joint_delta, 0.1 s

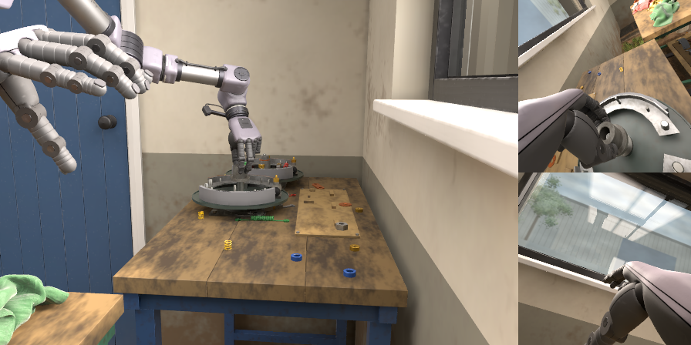R joints -37 8 140 6 -20 19, 381 -256 310, 70 26 -67, 71 -17 68, 96, tips 15 -12 123, 26 105 124, 5 106 125, -16 106 122, -40 102 103. L joints 10 53 60 87 -79 -90, 381 597 116, -2 4 -100, -50 86 5, 32, tips 15 -23 124, 22 -69 125, 5 -69 125, -12 -43 56, -28 -40 51. Torso joints 618. Base. Camera 577 -676 346, -11 98 -19, 99 11 0

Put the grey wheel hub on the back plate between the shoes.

R500499500501500498500i500500500 L506494488493499491485t503472491i499513497m500515495r500500500l500501501 B500500500
